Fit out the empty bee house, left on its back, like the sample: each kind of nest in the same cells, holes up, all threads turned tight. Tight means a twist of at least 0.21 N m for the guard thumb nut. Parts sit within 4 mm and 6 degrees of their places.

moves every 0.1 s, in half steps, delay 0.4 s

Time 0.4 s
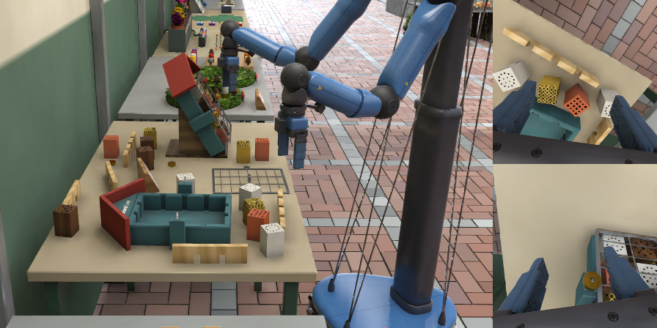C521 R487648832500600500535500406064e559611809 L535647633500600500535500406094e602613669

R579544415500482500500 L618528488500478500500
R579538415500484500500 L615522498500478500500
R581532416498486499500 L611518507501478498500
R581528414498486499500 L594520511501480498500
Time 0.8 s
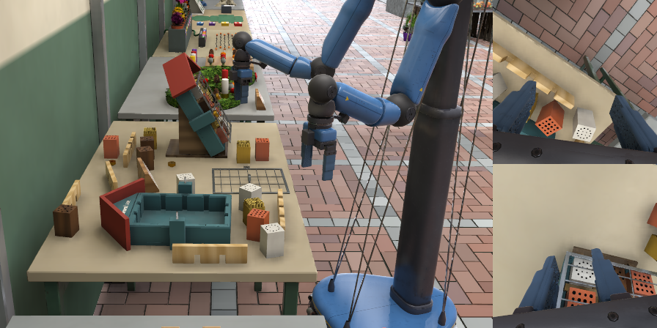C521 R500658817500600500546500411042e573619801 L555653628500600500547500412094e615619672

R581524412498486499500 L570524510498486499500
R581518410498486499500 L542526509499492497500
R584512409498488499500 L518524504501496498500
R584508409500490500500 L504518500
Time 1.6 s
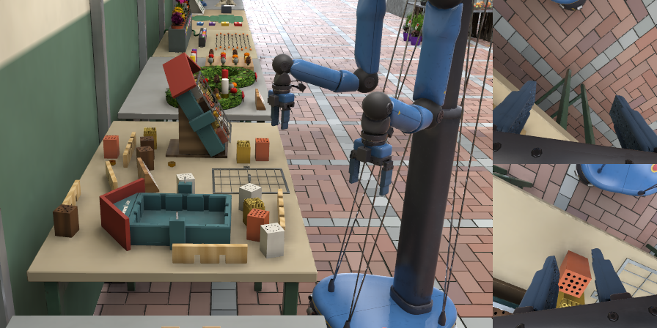C521 R537669778500600501564501423042e612625794 L589664629500600500566500425094e639625687

R555510439498494499500 L500500500
R534514460498496499500
R514520480499498497500
R503516493
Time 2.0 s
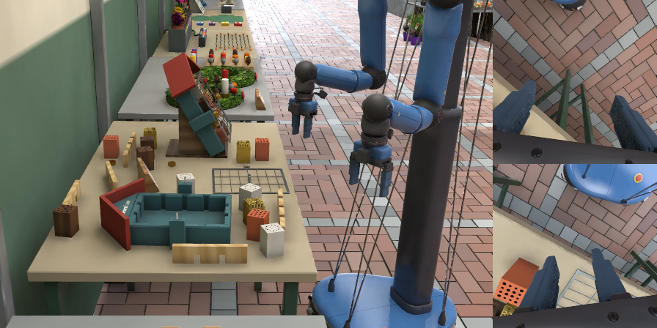C521 R557671757499600501570501429042e621624803 L589664629500600500566500424094e639625687

R501506498
hold
R500500500
hold
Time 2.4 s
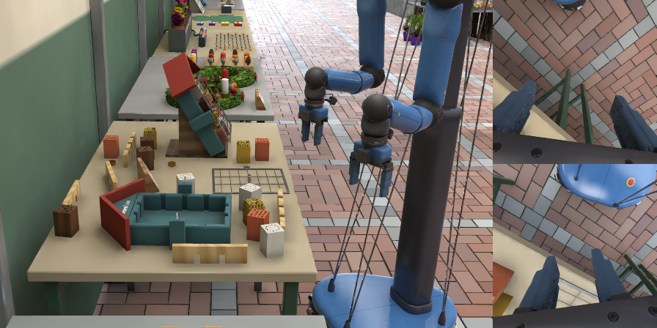C521 R562674751500600501572500431042e620624805 L589664629500600500566500424094e639625687

B501500502
B505500507
B510501515
B515502522
R495500496500500500500 B520502528
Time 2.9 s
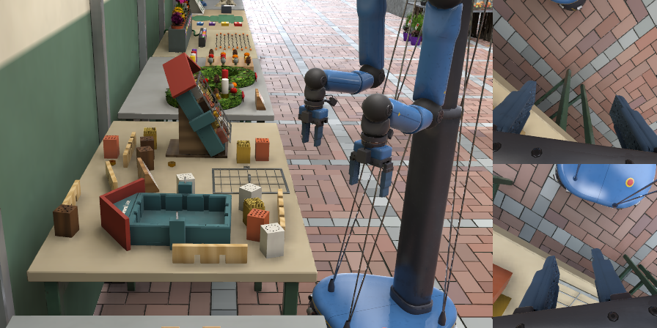C521 R562675751500600500572500431042e620624805 L589664629500600500566500424094e639625687

B524502534
B528503541
B531503546
R500500500 L500500500 B534504550
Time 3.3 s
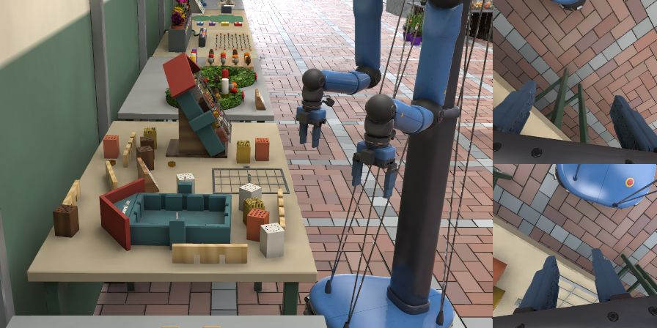C521 R559674747500600500575500434042e614624802 L591664625500600500569500427094e638625686

B536504553
B538505556
B539505558
B540505559
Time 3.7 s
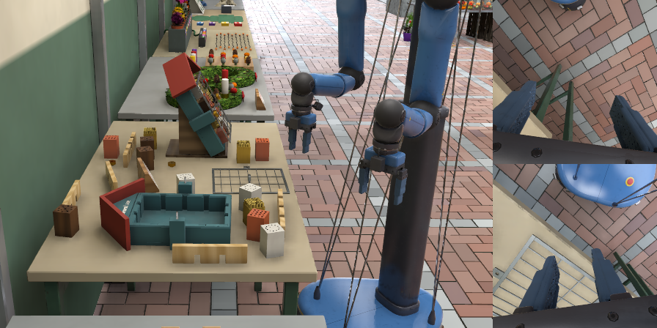C521 R548674730500600500582500443042e597624793 L595664614500600500577500436094e635625680

B540505559
B540505559
B539505557
B537504554
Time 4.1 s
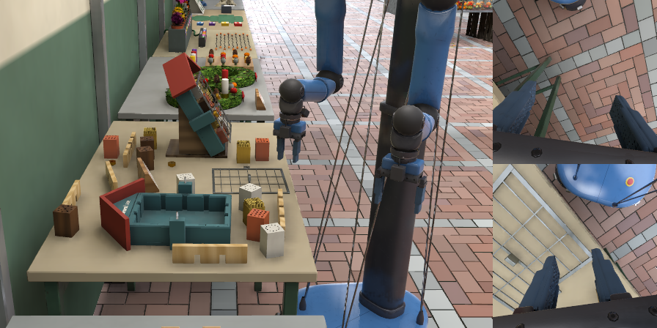C521 R536675702500600500592500461042e569624771 L605664598500600500588500453094e632625669

B534504551
B531503547
B528503542
B525503537
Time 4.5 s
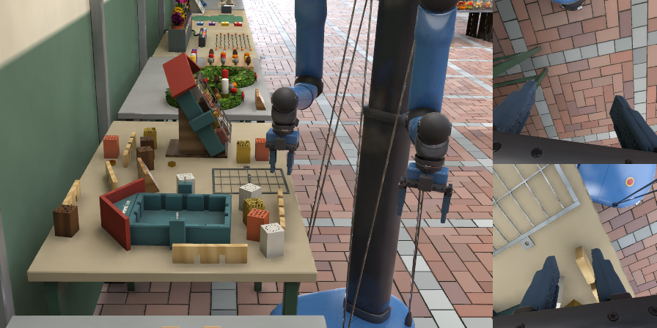C521 R531675678500600500597500476042e555624754 L616664586500600500595500467094e631625662

B521502530
B516501524
B511501517
B507501510
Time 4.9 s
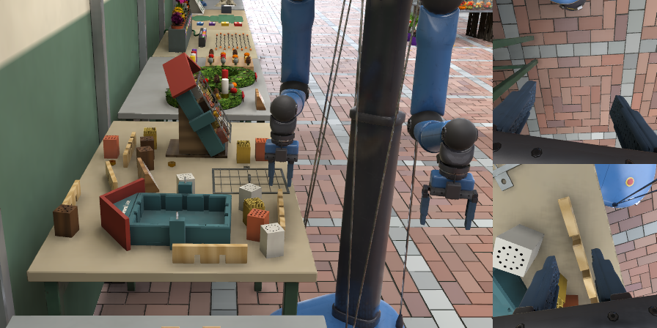C521 R530675654500600500600500492042e540624731 L629664576500600500599500483094e631625653

hold
hold
R500502509500500500484
R499508513
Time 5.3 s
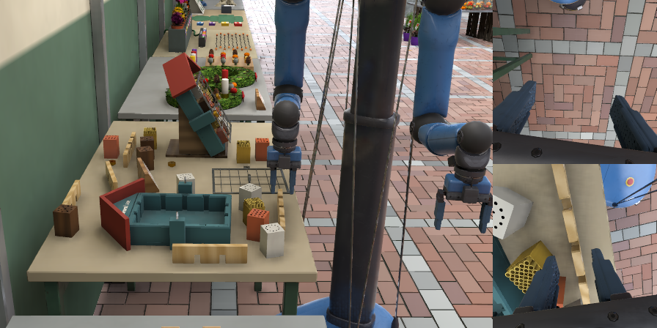C521 R531675643500600500600500499042e536624722 L634664573500600500599500490094e631625650

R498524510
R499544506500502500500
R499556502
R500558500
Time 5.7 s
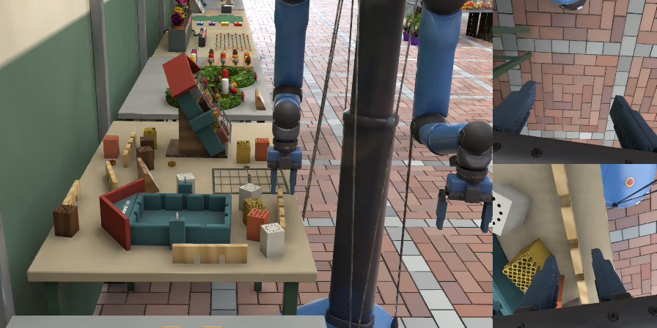C521 R531675644500600500600500499042e537623724 L635664573500600500600500490094e631625650

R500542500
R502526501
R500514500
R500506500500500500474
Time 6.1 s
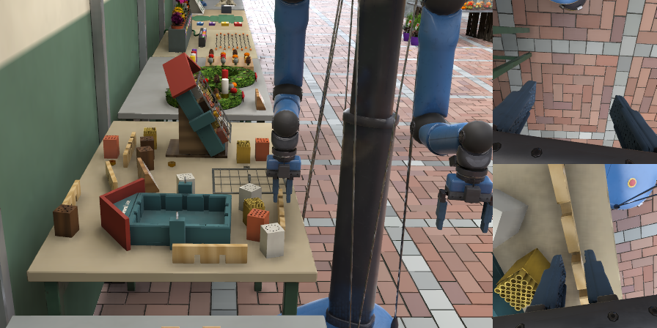C521 R531684645500600500600500498026e537623725 L635664573500600500600500490094e631625650

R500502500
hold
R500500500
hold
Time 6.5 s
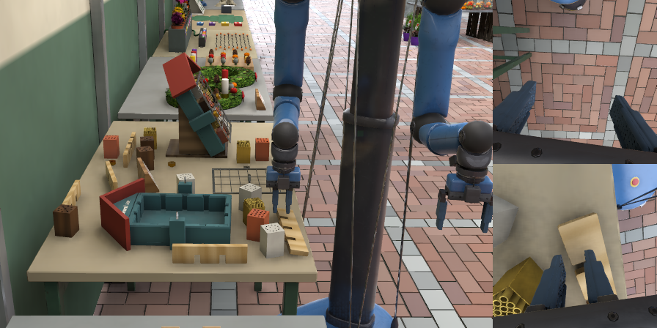C521 R531691645500600500600500498026e537623724 L635664573500600500600500490094e631625650

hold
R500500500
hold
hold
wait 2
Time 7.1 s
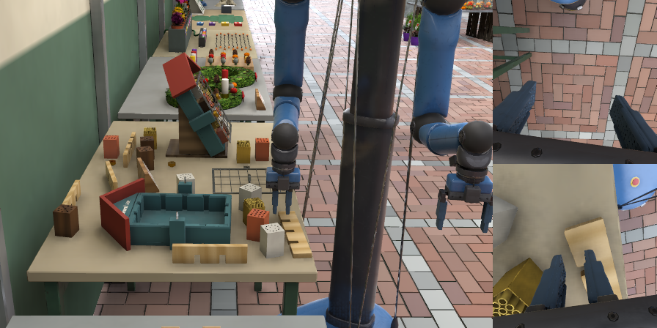C521 R531691645500600500600500498026e537623724 L635664573500600500600500490094e631625650

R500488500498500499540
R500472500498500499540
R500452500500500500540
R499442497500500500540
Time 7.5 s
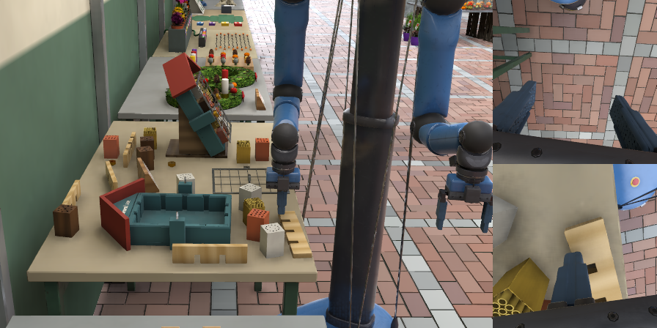C521 R531691645500600500600500498000e537623724 L635664573500600500600500490094e631625650

R499458497500500500529
hold
R500504500
R500514500
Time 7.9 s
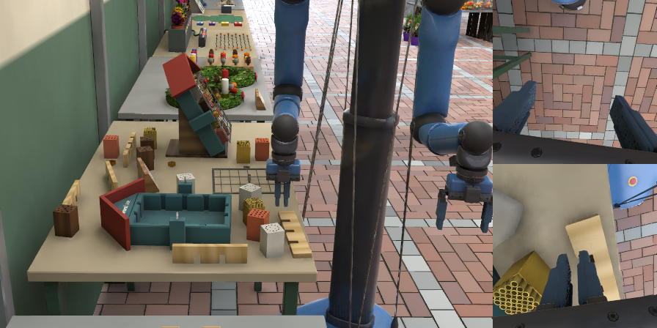C521 R531682645500600499600500498028e537623725 L635664573500600500600500490094e631625650

R500512500
hold
hold
hold
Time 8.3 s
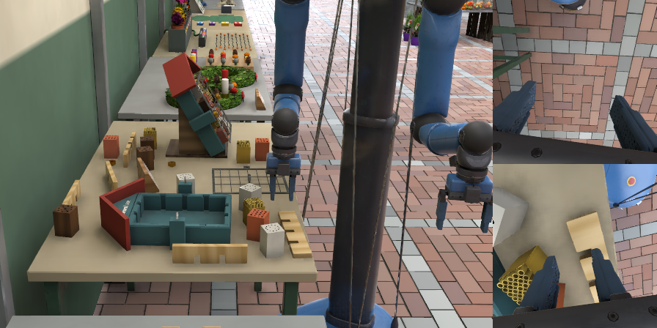C521 R531681645500600500600500498042e537623725 L635664573500600500600500490094e631625650

hold
hold
R501498498
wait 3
R500488500
R505476498
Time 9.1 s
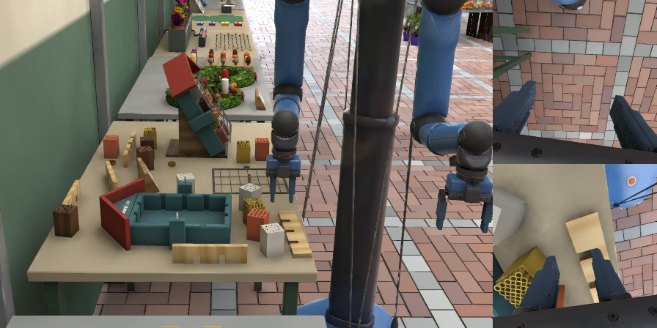C521 R531681645500600499600500498042e537623725 L635664573500600500600500490094e631625650

R518466489500498500500
R536464479500496500500
R560478466502494501500
R576496456502492501500
R564518461501494498500
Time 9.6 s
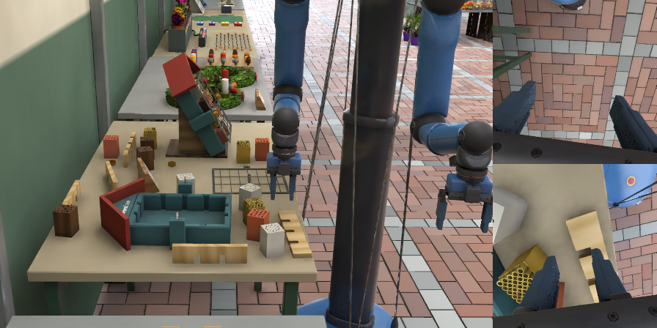C521 R531679644500600499600500498042e537623724 L635664573500600500600500490094e631625650

R546534473501496498500
R524536487
R508528497
R502514501
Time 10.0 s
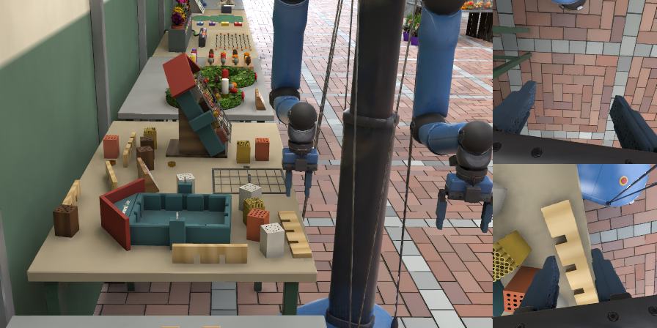C521 R543674637499600500600501503042e534625716 L635664573500600500600500490094e631625650

hold
hold
hold
R487496500500504500500 L489500506500500500478
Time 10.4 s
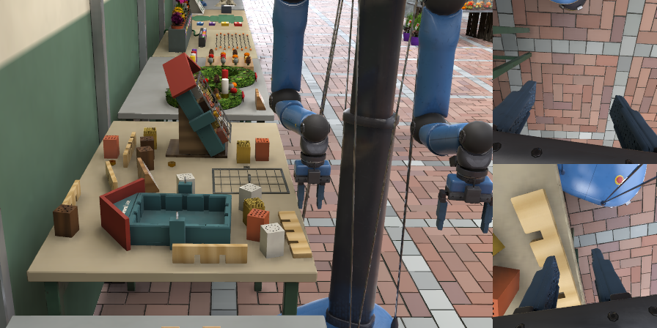C521 R550682633500600501600500504042e534625711 L635664573500600500600500490094e631625650

R471492502500510500500 L473502512500498500500
R446486506500520500500 L449502525500496500500
R423480509500530500500 L426504536500496500500
R401474509500538500500 L405506544500494500500
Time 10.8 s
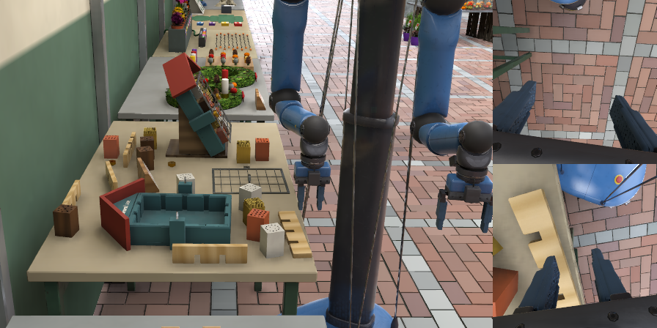C521 R549682633500600500600500504042e534625712 L634664573500600500600500490094e631625650

R388470510499542502500 L391508549500492500500
R381468509499544502500 L388508552500494500500
R379466508499546502500 L388508552501494503500
R381466509501546503500 L389508550501492503500
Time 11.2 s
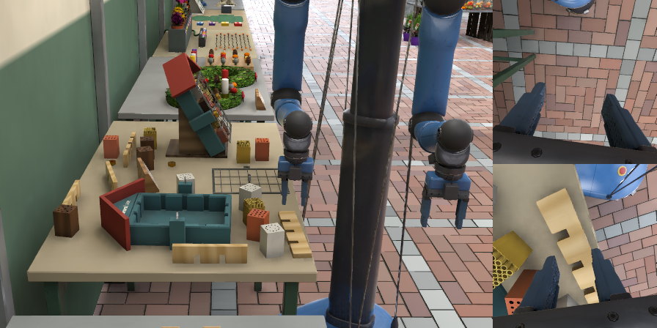C521 R532677635501600500598499482042e536625714 L618665580500600500600500494072e631625657

R384468508502544501500 L386508551499492502500
R396472507502540501500 L383506552499492502500
R411476507501534503500 L386506551502492501500
R436484506501522503500 L386508551502494501500
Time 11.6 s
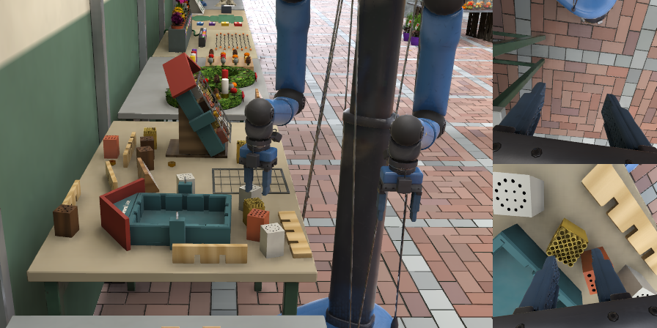C521 R510671637501600499588499453042e538625712 L596667591500600500600500498072e633625659

R462490502499514502500 L386508551501494503500
R484494501 L387506549501492503500
L392506547501492503500
L411508540
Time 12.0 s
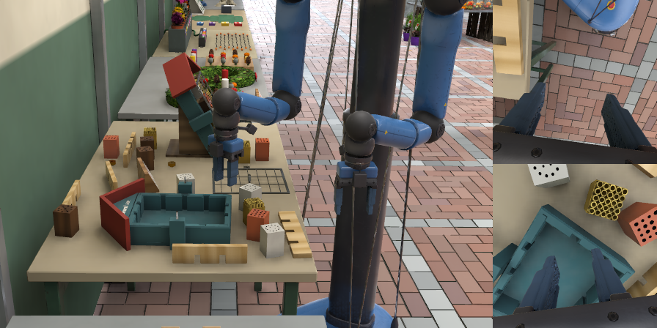C521 R488665639500600500572500430042e534625703 L571668602501600500600499504072e631625655

L433510531500496500500
L461516517
L484520506
L496512500501500503500
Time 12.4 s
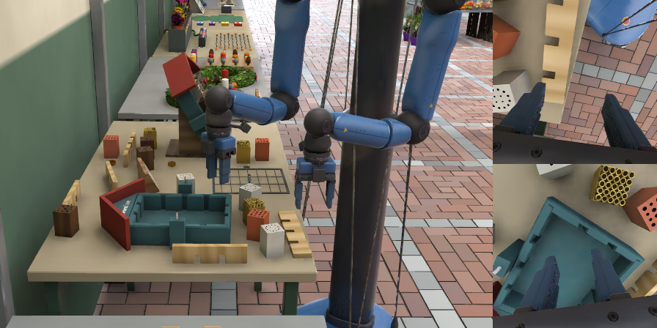C521 R485664639500600499569500427042e532625701 L545671614500600500600500509072e616624648

hold
hold
hold
hold
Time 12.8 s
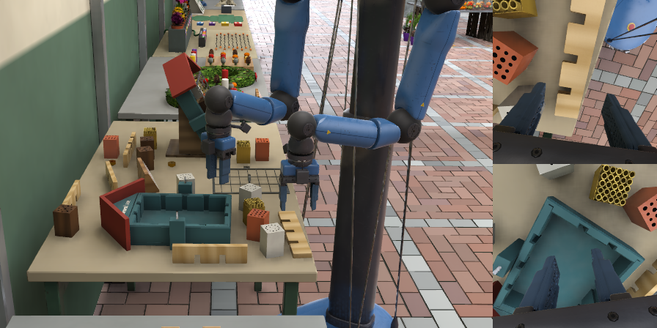C521 R485664639500600500569500427042e532625701 L540674616501600500599499511072e613623647

hold
hold
hold
hold
L499510497500500500490
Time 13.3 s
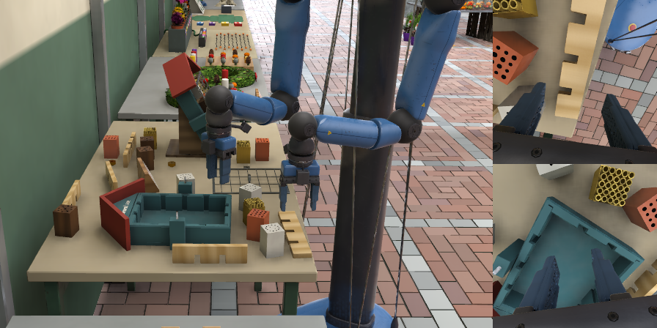C521 R485664639500600499569500427042e532625701 L540674616500600500599500511072e613623647

L500526496
L500548496
L501566498
L500572500
L500568500
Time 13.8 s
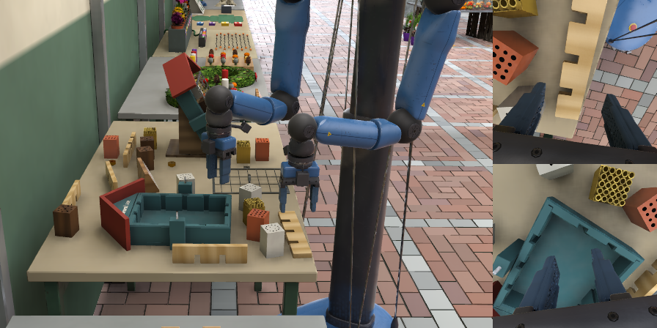C521 R485664639500600499569500427042e532625701 L540677616500600500599500511065e613623647

L500552500
L502532501
L502516501
L500506500500498500460
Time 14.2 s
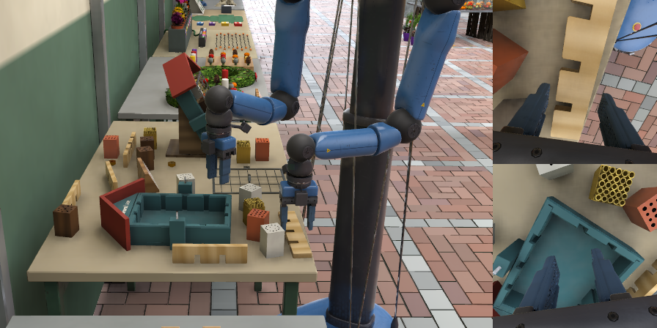C521 R485664639500600499569500427042e532625701 L539692615500600500599500511062e612623647

L500502500500498500460
L500500500500500500460
hold
L500500500
